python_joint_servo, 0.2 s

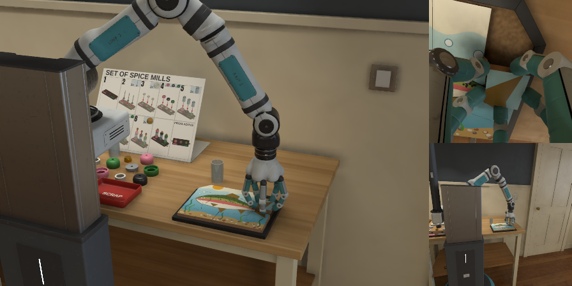R joints 74 45 103 0 31 59, 207 -507 36, 0 -1 -100, -67 -74 1, 47, tips 0 -31 145, 29 -10 147, 19 26 146, -18 25 146, -23 -8 146. Torso joints 783. Base. Camera -1039 -856 781, 85 34 -40, 37 -93 -1
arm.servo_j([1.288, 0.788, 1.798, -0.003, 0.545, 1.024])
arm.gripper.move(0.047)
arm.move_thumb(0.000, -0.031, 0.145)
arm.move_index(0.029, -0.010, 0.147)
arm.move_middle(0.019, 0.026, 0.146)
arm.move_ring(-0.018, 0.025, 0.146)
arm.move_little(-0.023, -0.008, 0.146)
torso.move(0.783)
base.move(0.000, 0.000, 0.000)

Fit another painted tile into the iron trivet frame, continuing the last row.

arm.servo_j([1.290, 0.782, 1.809, -0.003, 0.539, 1.022])
arm.gripper.move(0.032)
arm.move_thumb(0.000, -0.028, 0.144)
arm.move_index(0.016, -0.005, 0.141)
arm.move_middle(0.012, 0.016, 0.142)
arm.move_ring(-0.008, 0.016, 0.141)
arm.move_little(-0.016, -0.001, 0.142)
